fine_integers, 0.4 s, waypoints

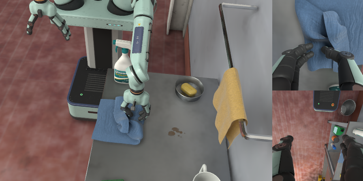R 519 -134 1148, 0 0 -100, 0 100 0, 152, tips 0 -92 177, 15 90 178, -15 90 178. L 766 310 909, 0 2 -100, -5 -100 -2, 23, tips 0 22 176, 15 -23 179, -15 -23 178. Camera 1563 322 2033, -64 -2 -77, -8 100 5
51929,-13381,114809,-8,-31410,-2,15230,0,-9177,17671,1517,9014,17823,-1517,9014,17823,76601,31037,90887,-31158,823,-27,2327,0,2250,17636,1517,-2329,17873,-1517,-2324,17838

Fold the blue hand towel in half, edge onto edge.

51954,-13344,114809,-8,-31412,-4,15230,0,-9174,17672,1517,9011,17824,-1517,9011,17824,74446,24608,90577,-31185,832,56,2685,0,2592,17733,1517,-2243,17833,-1517,-2225,17838
